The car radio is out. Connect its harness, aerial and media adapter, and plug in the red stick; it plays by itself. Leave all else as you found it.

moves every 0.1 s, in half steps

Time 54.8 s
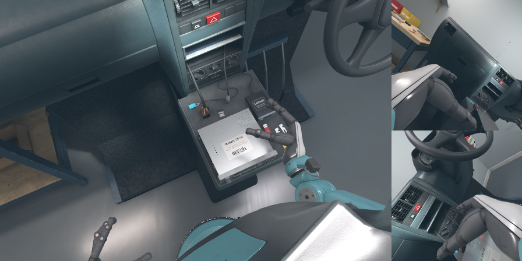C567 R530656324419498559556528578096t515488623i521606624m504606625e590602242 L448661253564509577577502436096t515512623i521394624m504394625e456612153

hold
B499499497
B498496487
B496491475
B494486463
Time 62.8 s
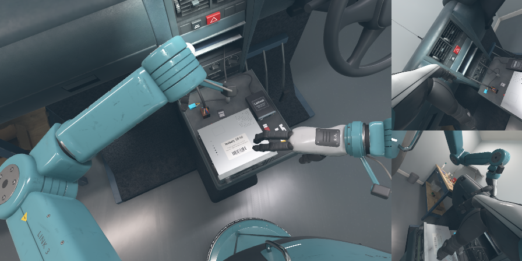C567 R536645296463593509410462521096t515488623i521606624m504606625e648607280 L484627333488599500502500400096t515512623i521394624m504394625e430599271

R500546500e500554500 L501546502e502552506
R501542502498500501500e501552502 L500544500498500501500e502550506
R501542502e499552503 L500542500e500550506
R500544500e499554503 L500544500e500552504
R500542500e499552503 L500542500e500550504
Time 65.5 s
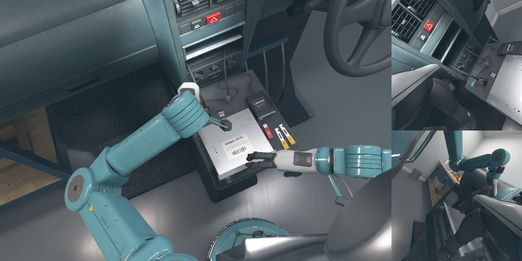C567 R536680296463593509410462521096t515488623i521606624m504606625e647656282 L484662333488599499502500400081t515512623i517394624m504438611e432645278

Li498500500m502519466
Lm501504486
Lm500502493
hold
R491502499t500504501i500496501m500495500 L507504506500498504500t500495501i500505501m500500497
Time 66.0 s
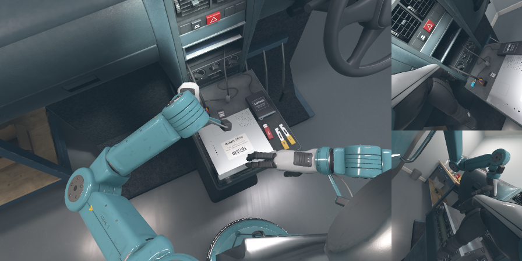C567 R536680296463593509410462521096t515488623i521606624m504606625e647656282 L484662333488599499502500400072t515512623i516394624m506456576e432645278

R470508502t500507502m500497500 L519512518498492512500t500490501i500510501e528492536
R451514503t500501500m500499500 L529518533496486521500t500488501i500512501e545480559
R442516503t500501500i500499500m500498500 L535522542494482526500t500487500i500513500e557468569
R440518502500502500500m500498500 L539522542495482528500t500488500i500513500e566464570
R440518502 L539522542495482528500t500488500i500511500e569452566
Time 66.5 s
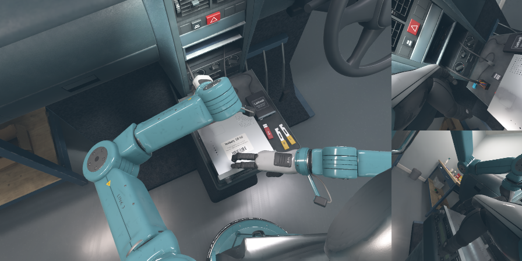C567 R524684297464593509410463522094t515492624i521601625m504602625e634663285 L491666341470595493515497401045t515495624i516413625m506456575e444639292

R447518503 L538524545495482528500i500508500m500500499e572442563
R460518504 L538526545495482528500t500499500i500502500e582444554
R470522502 L537530541496482526500t500499500i500502500e586458544
R477522501 L533538538497486523500t500488499i500512499m500500498e586470533
R481518501 L526546530498490516500t500499500i499500500m500500501e570484521
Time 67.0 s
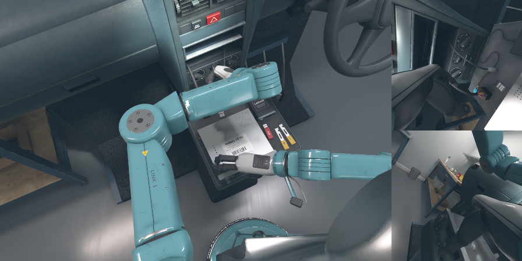C567 R513689298464593509410463522094t515493624i521601625m504601625e624667286 L500674352449584481531498405031t515486624i516423625m506456573e467627305

L514548518499496507500t500501500e541494511
R498502501 L505540507m500500501e517498504
L501520502
L500504500502500499500
hold
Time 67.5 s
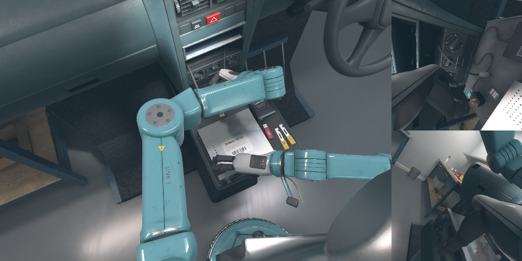C567 R512690298464593509410462522094t515493624i521601625m504601625e623667286 L502681354446582480534499406033t515487624i515420625m506456574e472626307

L500500500
L495510498
L487528495
L479542492500498500500
L475550491
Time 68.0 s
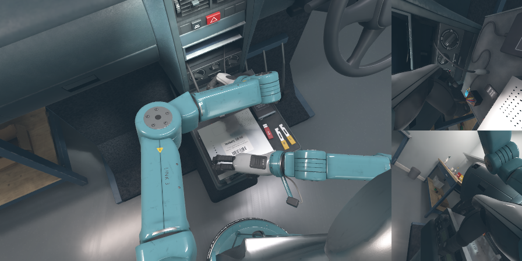C567 R512690298464593509410462522094t515493624i521601625m504601625e623667286 L499686353446582480534499406034t515487624i515420625m506456574e471629306

L475546491
L482536493
L487526495
L487522495
L490516496
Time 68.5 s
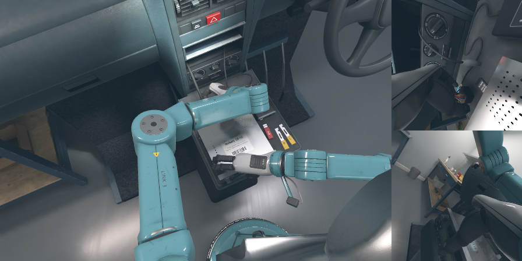C567 R512690298464593509410462522094t515493624i521601625m504601625e623667286 L494695351446582480535499406034t515487624i515420625m506456574e467634304

L495508498
hold
hold
Lt500494500i501505500
hold
Lt500494500i500505500
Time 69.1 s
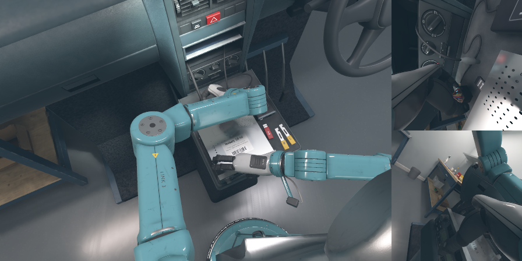C567 R512690298464593509410462522094t515493624i521601625m504601625e623667286 L493696351446582480534499406028t515483624i515424625m506456574e466634303

Lt500496500i500504500
Lt500496500i500504500
Lt500496500i500504500
Lt500496500i500504500
Lt500496500i500504500
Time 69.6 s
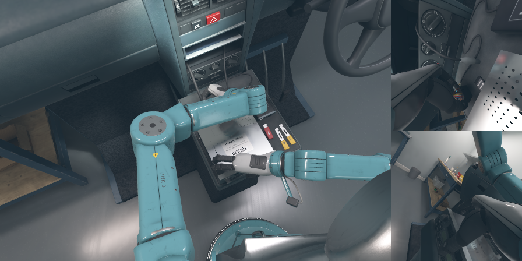C567 R512690298464593509410462522094t515493624i521601625m504601625e623667286 L493696351446582480534499406019t516477625i515429625m506456574e466634303

Lt499500500i500504500
Lt500495499i500505499
Lt501481495i502518495m500500498
Lt503470490i504528490m500500497
Lt503467488i505531488m500500497
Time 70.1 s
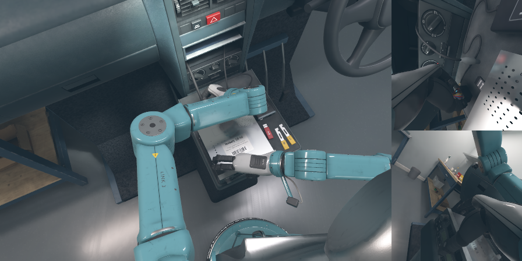C567 R512690298464593509410462522094t515493624i521601625m504601625e623667286 L493696351446582480534499406016t515475624i515432625m506456572e466634303

Lm500500497
Lm500500497
Lm500500497
Lm500500497
L497494503
L492480508m500500497
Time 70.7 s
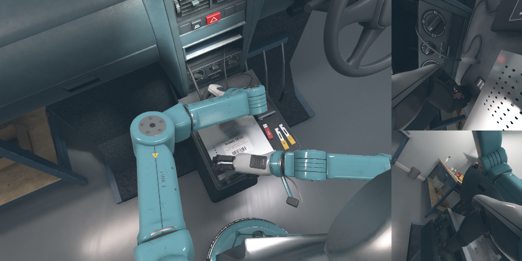C567 R512690298464593509410462522094t515493624i521601625m504601625e623668286 L493696351446582480534499406015t515474624i515432625m506456567e466634304

L489472509500504500500
L489472509499514498500m500500497e474472500
R496500502 L490478507498524496500
R489500505 L494488502498528494500
R482500508 L498496501498530494500
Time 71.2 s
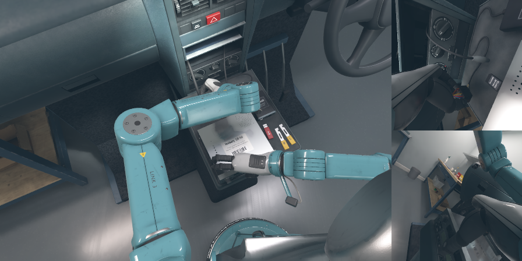C567 R511690298464593509410462522094t515493624i521601625m504601625e622668286 L491690353446583487520498402015t516474624i515432625m506456563e459629303

R481500510 L500498500498532494500
R482500510 L499498498498532494500
R483500507 L499498498498530494500
R483500507 L498498501498530496500
R482500510t497504501 L498500501498532496500
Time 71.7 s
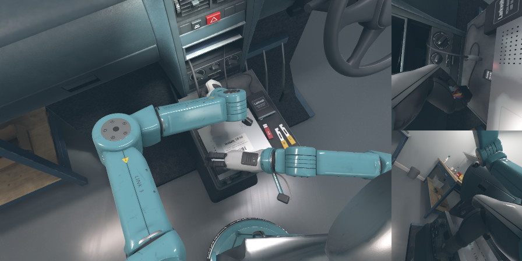C567 R507690300464593509410463522096t518488623i521601625m504601625e617667287 L491690353448585501491496401015t516474624i515432625m506456563e450627299

R483500511t496506502 L497500499498532494500
R481500512t495508502 L497498499498530494500e464484483
R483500511t494510503 L496498502498530494500
R483500511t494511503 L498500501498532494500
R488492507t493511502 L498500501498532494500
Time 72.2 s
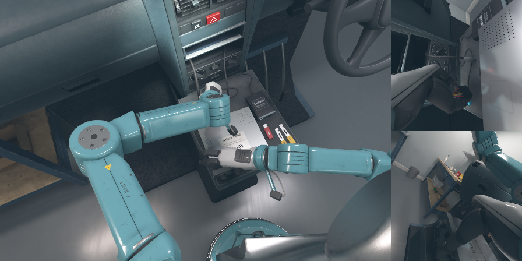C567 R503691302464593508410463523096t518489624i521601625m504601625e613667289 L491690354454588515462495408015t516474624i515432625m506456563e440624294

R500480500t493510502 L498498501498530494500
R507466497501502502500t494508501 L498498501498530494500
R504450498500508500500t494505501 L497498499498532494500
R498444501500510500500t496502500 L496498500498532494500
R494444502502510499500t497501500 L496500500498530494500
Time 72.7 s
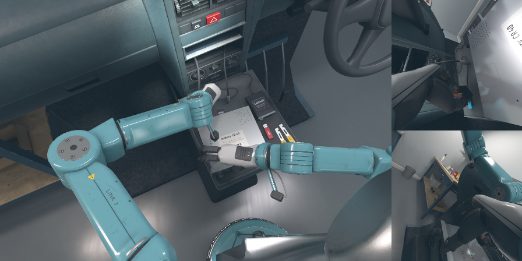C567 R503681302464593510411462527088t511498625i521601625m504601625e611666290 L490689354464590525437496423015t516475624i515432625m506456563e433622288

R494458502500508500500t501497499 L496500502498530494500t502466487i506532487m500499499
R498478501500506500500t504495499 L498500501498532494500e486480487
R499494498t504495499 L498498501498532494500
L497498499498532494500
Rt501498500 L496500502498530494500i504522490
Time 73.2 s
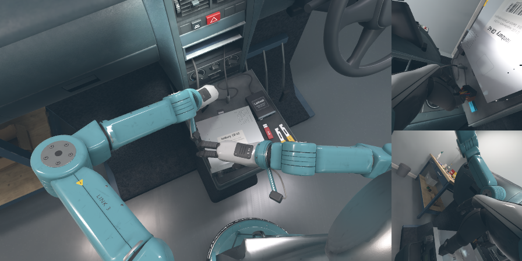C567 R502675302465593512413462531093t514493624i521601625m504601625e609665291 L490689354476592532417498444001t517465622i516443623m506455562e429617285

L496500502498528494500
L498498501498522496500t501475489
L498498501499512498500t501474489i504523489
hold
Lt501473489i504525489
